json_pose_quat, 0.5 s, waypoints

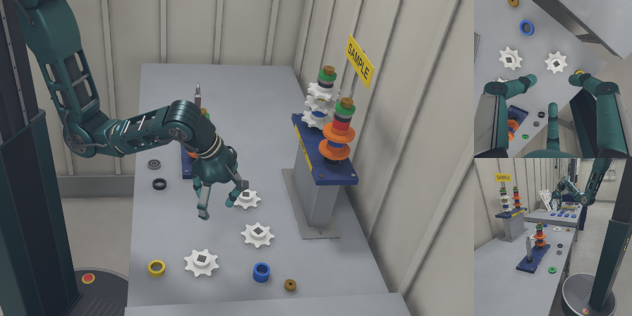R 453 19 218, 0 0 -100, -85 -52 0, 61, tips 0 -39 153, 33 19 152, -34 19 153. Base. Camera 728 -744 995, -22 75 -62, 93 35 9
{"arm": {"position": [0.453, 0.019, 0.218], "rotation": [0.002, -0.872, 0.490, 0.000], "gripper": 0.061, "thumb": [0.000, -0.039, 0.153], "index": [0.033, 0.019, 0.152], "middle": [-0.034, 0.019, 0.153]}, "base": [0.000, 0.000, 0.000]}

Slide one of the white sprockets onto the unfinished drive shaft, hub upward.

{"arm": {"position": [0.454, 0.020, 0.096], "rotation": [0.001, -0.872, 0.489, -0.001], "gripper": 0.062, "thumb": [0.000, -0.040, 0.153], "index": [0.033, 0.020, 0.152], "middle": [-0.033, 0.019, 0.152]}}
